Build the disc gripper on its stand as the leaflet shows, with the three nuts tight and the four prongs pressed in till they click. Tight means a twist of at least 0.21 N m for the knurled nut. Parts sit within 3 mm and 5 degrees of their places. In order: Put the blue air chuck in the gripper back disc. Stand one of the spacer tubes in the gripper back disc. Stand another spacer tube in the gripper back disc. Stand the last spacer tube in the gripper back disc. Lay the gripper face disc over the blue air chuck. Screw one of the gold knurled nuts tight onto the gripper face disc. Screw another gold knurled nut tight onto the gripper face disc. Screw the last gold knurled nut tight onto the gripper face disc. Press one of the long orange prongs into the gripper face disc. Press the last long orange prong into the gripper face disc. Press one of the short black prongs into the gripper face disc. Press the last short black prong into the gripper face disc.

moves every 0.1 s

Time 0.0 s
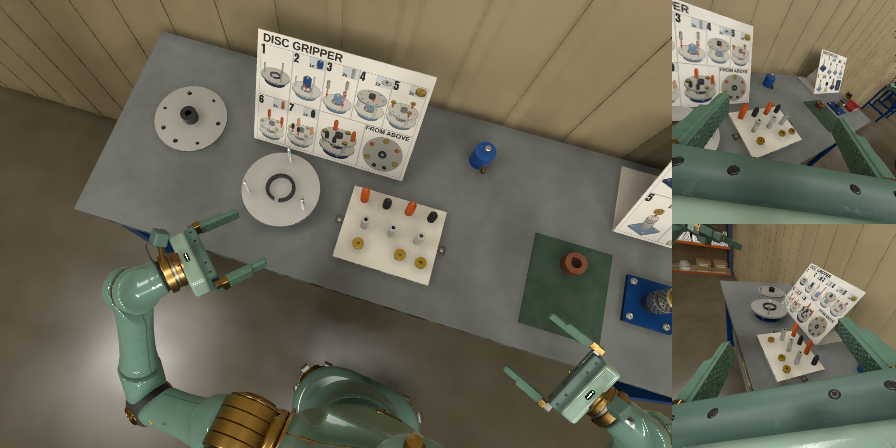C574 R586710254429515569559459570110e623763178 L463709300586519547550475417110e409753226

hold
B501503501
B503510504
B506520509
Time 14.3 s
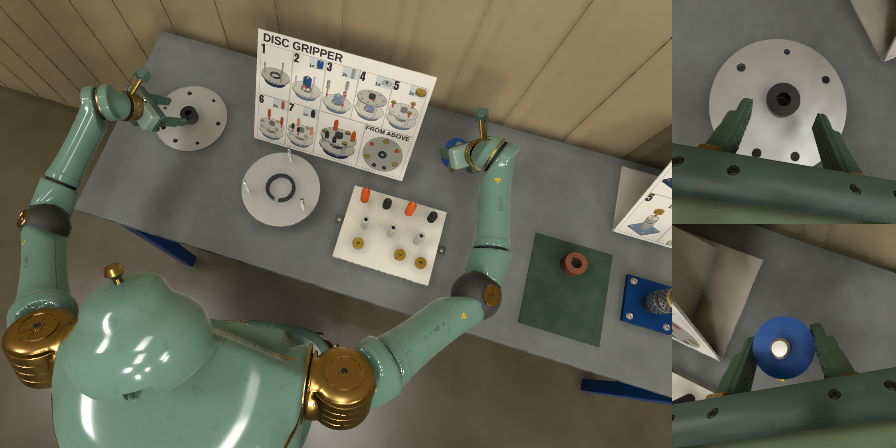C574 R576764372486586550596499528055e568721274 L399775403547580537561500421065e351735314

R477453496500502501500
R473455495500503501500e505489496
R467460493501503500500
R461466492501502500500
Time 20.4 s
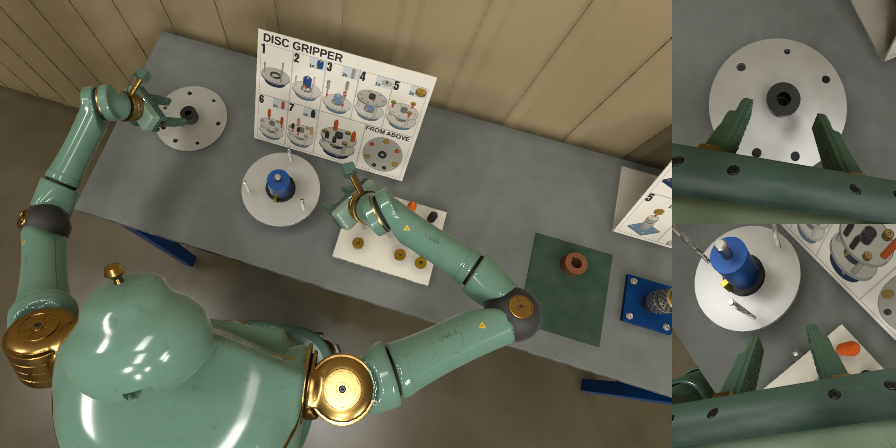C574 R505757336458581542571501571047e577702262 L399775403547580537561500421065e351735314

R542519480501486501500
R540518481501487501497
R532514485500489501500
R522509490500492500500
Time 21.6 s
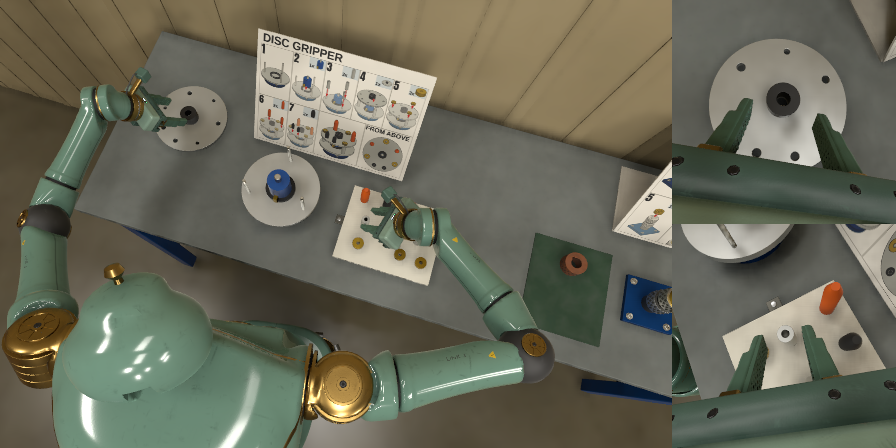C574 R522771329448579532554500584038e581705249 L399775403547580537561500421065e351735314

R492520505
R496514502
R498507500
hold
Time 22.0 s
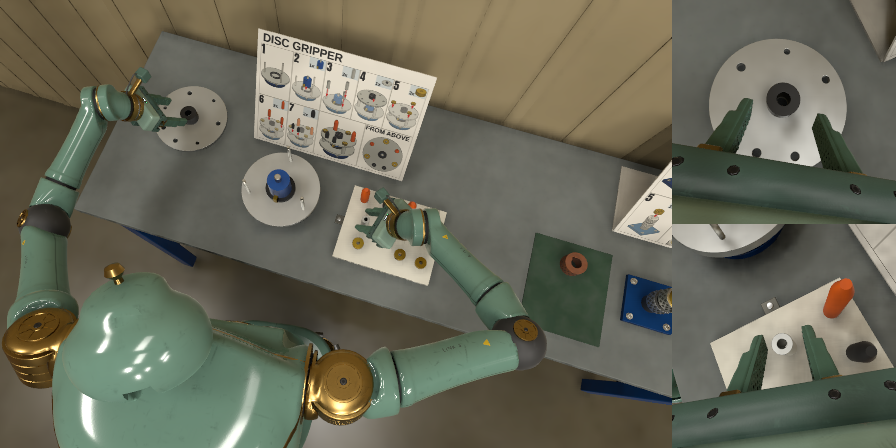C574 R520778331448579532554500584038e580708253 L399775403547580537561500421065e351735314

hold
R500500499500499500472
hold
hold
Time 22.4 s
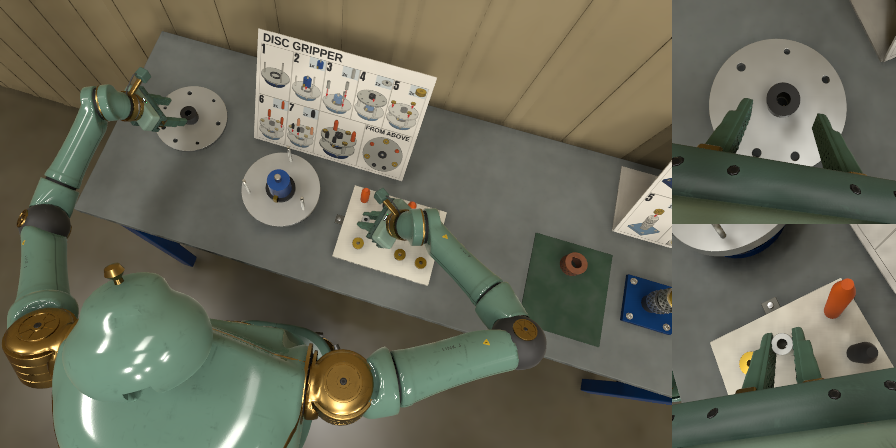C574 R520778331448579532553500585018e579708253 L399775403547580537561500421065e351735314

R500499500
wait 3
R500491500
R498481500
R490473502
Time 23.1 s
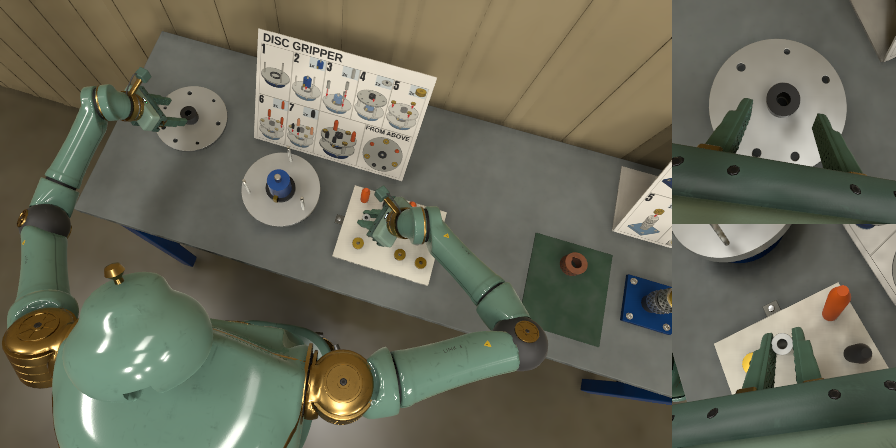C574 R520774331448579532553500585018e580707253 L399775403547580537561500421065e351735314

R480468504500499500500
R471466507500497500500e496489517
R465468508500497500500
R462469508500497500500
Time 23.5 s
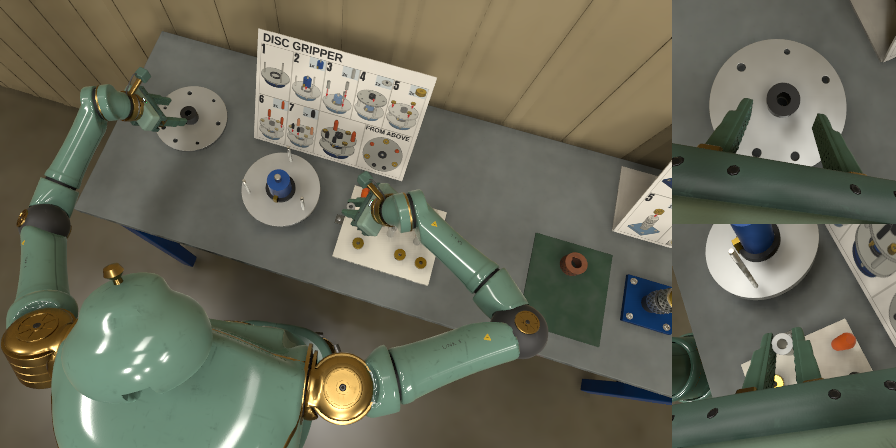C574 R508760334447579530550500586018e578702259 L399774403547580537561500421065e351735314

R462469508500497500500
R462470509500497500500
R460473509500496500500
R457478510500496500500e479488536
